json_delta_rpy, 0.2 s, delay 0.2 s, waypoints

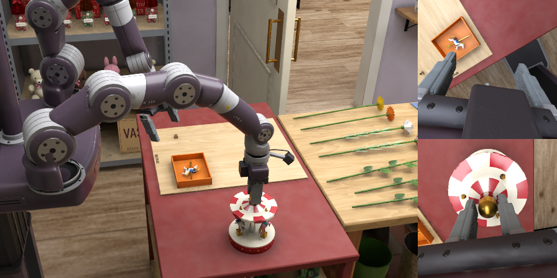R 569 -74 167, 0 1 -100, -2 -100 -1, 34. L 338 141 283, 28 -5 -96, -65 -74 -16, 94. Base. Camera 253 -1186 1093, 14 83 -54, 99 -16 1

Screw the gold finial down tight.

{"right": {"position": {"x": -0.1, "y": -0.1, "z": -0.2}, "grip": 0.03}, "left": {"position": {"x": 0.2, "y": -0.1, "z": -0.4}}, "base": {"forward": -0.2, "left": 0.2, "turn_left": 0.0}}
